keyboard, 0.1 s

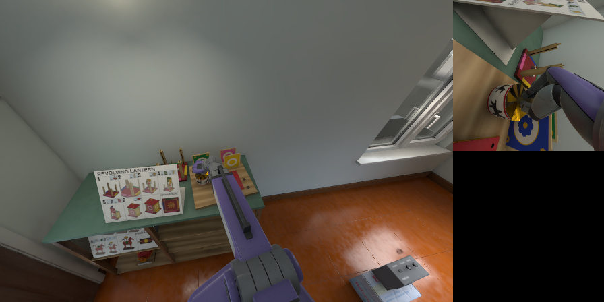R -165 745 662, 5 88 48, -99 0 10, 6, tips 16 35 122, 21 53 121, 3 59 123, -13 51 120, -28 53 107. Base. Camera 860, 0 65 76, 100 0 0

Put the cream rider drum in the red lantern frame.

> a1 r9 s1 x6 thumb 0 2 -1
